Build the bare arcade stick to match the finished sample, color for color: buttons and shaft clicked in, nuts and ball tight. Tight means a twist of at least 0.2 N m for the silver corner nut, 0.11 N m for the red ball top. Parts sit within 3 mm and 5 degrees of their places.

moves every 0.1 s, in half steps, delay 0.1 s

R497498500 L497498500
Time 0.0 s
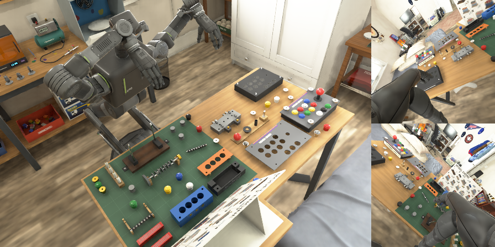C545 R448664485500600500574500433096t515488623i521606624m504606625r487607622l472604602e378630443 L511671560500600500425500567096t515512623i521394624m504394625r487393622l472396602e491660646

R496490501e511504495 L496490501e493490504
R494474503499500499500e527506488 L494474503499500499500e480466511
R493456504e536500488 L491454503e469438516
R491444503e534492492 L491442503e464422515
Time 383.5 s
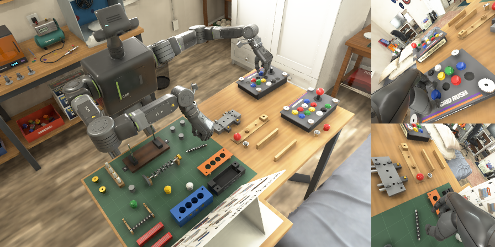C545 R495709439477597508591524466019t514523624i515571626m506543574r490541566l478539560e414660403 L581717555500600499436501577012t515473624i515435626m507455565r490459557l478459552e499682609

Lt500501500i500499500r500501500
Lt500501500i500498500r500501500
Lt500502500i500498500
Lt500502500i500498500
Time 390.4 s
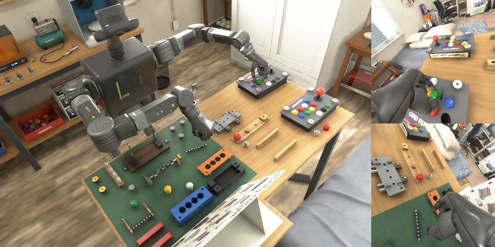C545 R495709439477597508591524466019t514523624i515571626m506543574r490541566l478539560e415660403 L574714537495597475402500520012t515472624i515434625m507456570r490460562l479461556e498681610

L498480492519500496500
L496488488531500494500i501508499m500500497r500499498l500499498
L496492488536500493500
L495494489531500494500
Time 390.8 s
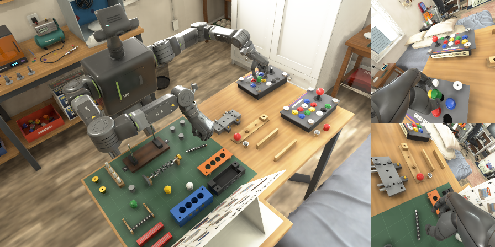C545 R495709439477597508591524466019t514523624i515571626m506543574r490541566l478539560e415660403 L574711536498599489402500520012t515471624i515433625m507456566r491460559l479460554e502677608

L497494493518500495500i501508498m500500499r499499499l500499499
hold
hold
hold
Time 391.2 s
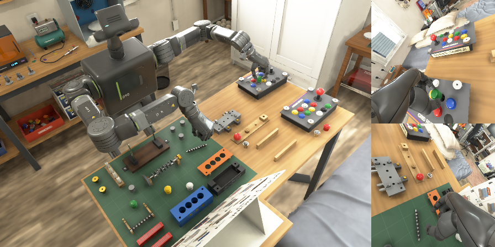C545 R495709439477597508591524466019t514523624i515571626m506543574r490541566l478539560e415660403 L574710535500600500402500520012t515472624i515434626m507456565r490459558l478459552e506674605

hold
L496506502499502502500
L495516504501502503500
L496518502
L497514501
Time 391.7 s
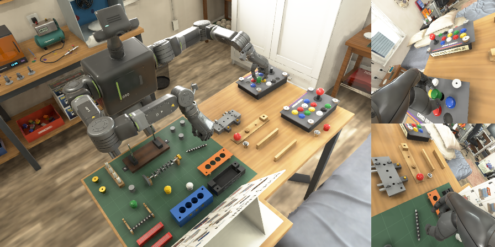C545 R495709439477597508591524466019t514523624i515571626m506543574r490541566l478539560e415660403 L574712535499600500402499521012t515472624i515434626m507456565r490459558l478459552e506674606

L497512501
L496512499
L496510499
L497508501
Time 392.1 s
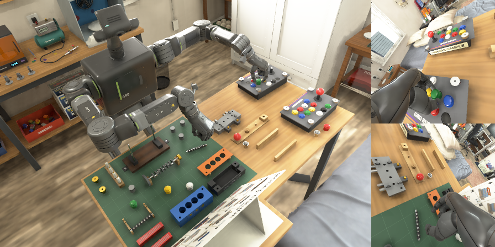C545 R495709439477597508591524466019t514523624i515571626m506543574r490541566l478539560e415660403 L574716535499600500402499521012t515472624i515434626m507456565r490459558l478459552e506674606

Le498508499
hold
hold
hold
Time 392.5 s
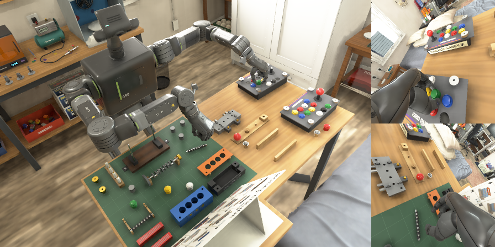C545 R495709439477597508591524466019t514523624i515571626m506543574r490541566l478539560e415660403 L574717535499600500402499521012t515471624i515433626m507456565r490459558l478459552e506675606

hold
hold
Lt500497499i500504499
Lt500499500i500501500
Lt500501500i500499500
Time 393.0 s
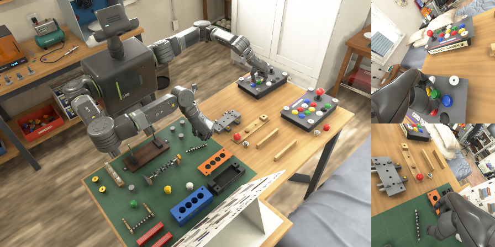C545 R495709439477597508591524466019t514523624i515571626m506543574r490541566l478539560e415660403 L574717535499600500402499521012t515471624i515433626m507456565r490459558l478459552e506675606

Lt500502500i500499500
Lt500502500i500498500
Lt500503500i500497500
Lt500503500m500500502r500500502l500501501
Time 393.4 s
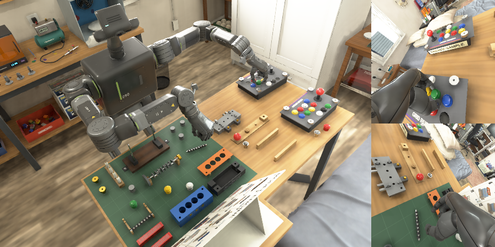C545 R495709439477597508591524466019t514523624i515571626m506543574r490541566l478539560e415660403 L574717535499600500402499521015t515473624i515431626m507456565r490459558l478459552e506675606

Lt500503500i500499500m500501505r500502503l500501504
Lm499500506r501502504
Lm499500506r500502503l500500503
L498492499499500502500m500500502r500500502
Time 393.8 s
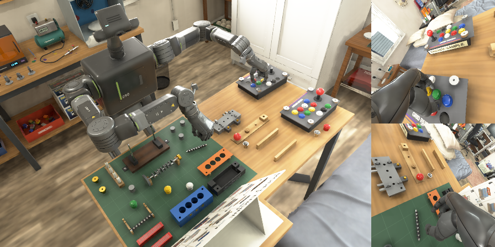C545 R495709439477597508591524466019t514523624i515571626m506543574r490541566l478539560e415660403 L574717536499600500402499521019t515477624i515429626m507457569r490460561l478460556e505675606

L498482499501500506500m500500502r500500502l500500502
L497474501504500512500m500500502r500500502
L493470500505500521500r500500502
L484474502507500526500r500499502l501501502
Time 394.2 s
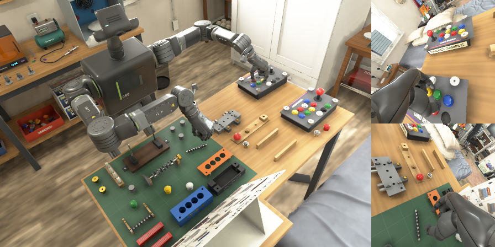C545 R495709439477597508591524466019t514523624i515571626m506543574r490541566l478539560e415660403 L574714536495600501402495521019t515477624i515429626m506457573r490461564l478460558e507674605

L479480503505500528500m500500501
L479494505504500522500l501501501
L485508504
L491516503
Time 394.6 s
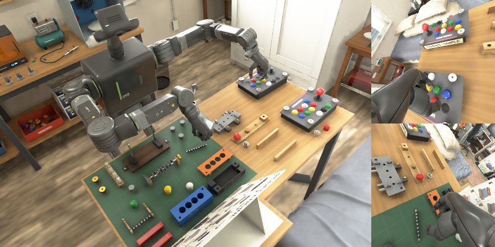C545 R495709439477597508591524466019t514523624i515571626m506543574r490541566l478539560e415660403 L570711536477597505405477521019t515477624i515429626m506457574r490460566l479461560e511672602

L494518501
L497516501
L496518502
L494518501
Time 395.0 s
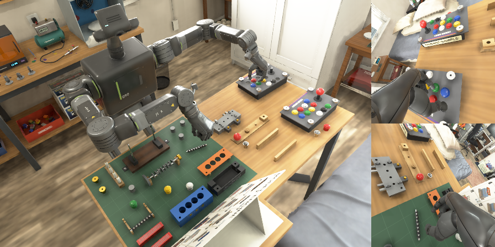C545 R495709439477597508591524466019t514523624i515571626m506543574r490541566l478539560e415660403 L569714536477597505405476521018t515477624i515430625m506457574r490460566l479461560e510672602

hold
Li501497501
Li501496501
hold
R495496497 L492514502t500502500i500494501
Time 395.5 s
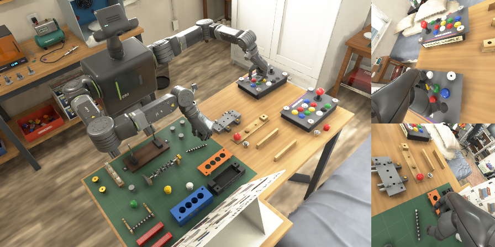C545 R495709439477597508591524466019t514523624i515571626m506543574r490541566l478539560e415660403 L570714536478597504405478521018t515477624i515432625m506457574r490460566l479461560e510672602

R477494487499506497500 L493500500i500493501
R455488474498514496500 L489488495502504504500i500492501
R430484460498518496500 L476480474501512503500
R414478452498516496500 L460478452498520499500
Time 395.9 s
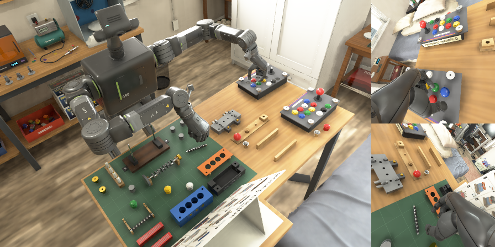C545 R490708436480598508589522460019t514523624i515571626m506543574r490541566l478539560e411660401 L569713536477597506405476522023t514479624i515425625m506457574r490460566l479461560e510672602

R405476448499516494500e408488462 L444482429498524496500i500502500
R402476448498516496500e404486467 L434488415499524494500i500504500
R404476450498516496500e404490474 L431492410499524497500
R405478451499516497500e402494480 L431494410499524497500
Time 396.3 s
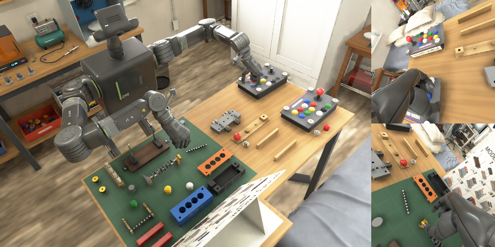C545 R471703425484598509584518450019t514523624i515571626m506543574r490541566l478539560e392658393 L557710521481598509410479538022t515479624i515426626m506457574r490460566l479461560e514670599

R405476448499516497500e394492486 L431494410497524498500
R405476448497516498500 L429496409497524498500
R402476448497516498500 L429496409497524498500
R404478450497516498500 L429498409498524496500
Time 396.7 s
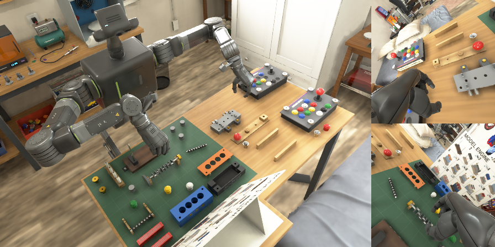C545 R452699415488599509578515440019t514523624i515571626m506543574r490541566l478539560e370657390 L544710502484598510417481553022t515479624i515427626m506457574r490460566l479461560e521666591

R405478448497516498500 L431496410498522496500e542468427
R405476448497516498500 L431498410497524498500e539466420
R402478448497518498500 L429496409495524497500e534466414
R404478450497518498500 L429500409497524498500e531470408
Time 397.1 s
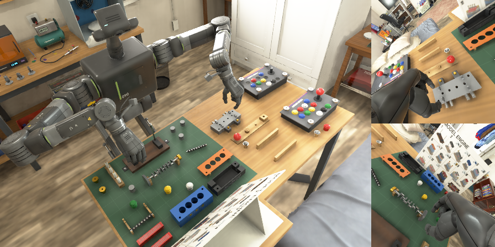C545 R433695404491599508571512431019t514523624i515571626m506543574r490541566l478539560e347658392 L530710484488599511427484566022t515479624i515427626m506457574r490460566l479461560e529659576

R405476451497516498500 L431498410497524498500e525474401
R405478451497516498500 L432500411497524498500e519476400
R404480450497516498500 L432500411495524497500e511478394
R405480451495516497500 L432498411494524498500e505478400
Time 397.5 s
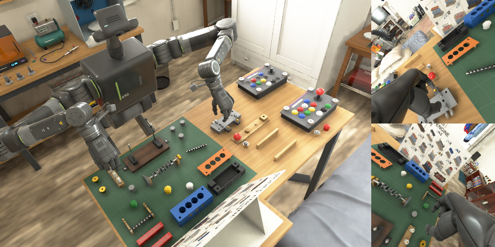C545 R413690394495600507563509422019t514523624i515571626m506543574r490541566l478539560e326660401 L516710465492599511439486578022t515479624i515427626m506457574r490460566l479461560e535654555

R405480451497516498500 L431500413496524499500
R405480451497516498500 L431500413496524499500
R405482448497518498500 L432502411497524498500
R405484451494518498500 L432502411494524498500e478496396
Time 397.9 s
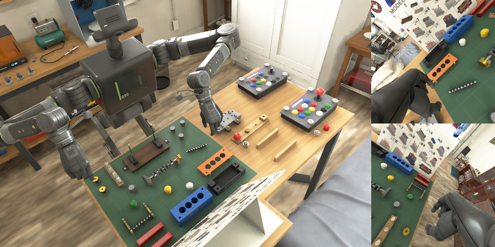C545 R394687383498600505554505416019t514523624i515571626m506543574r490541566l478539560e310664413 L502710447495599510453489587022t515479624i515427626m506457574r490460566l479461560e535650534

R415486455494516498500 L432502411494524498500e474494403
R425490461494516498500 L434502412494524498500
R442494471496516499500 L434502412494524498500
R462496481496516499500 L434504412494524498500
